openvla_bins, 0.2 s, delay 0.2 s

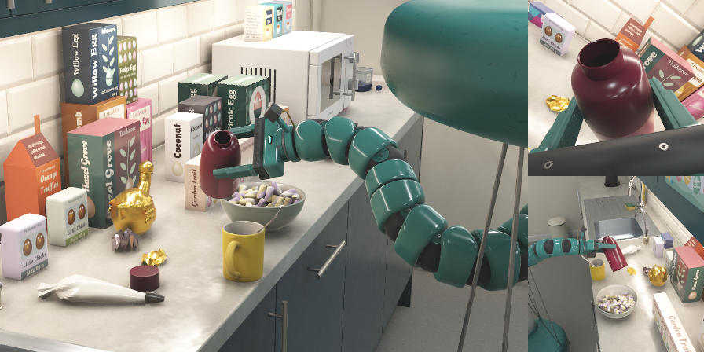R -81 -40 1631, -94 14 31, 3 -86 51, 72. Camera 642, 2 -96 -29

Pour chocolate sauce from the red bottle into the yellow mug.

138 143 128 156 127 127 154
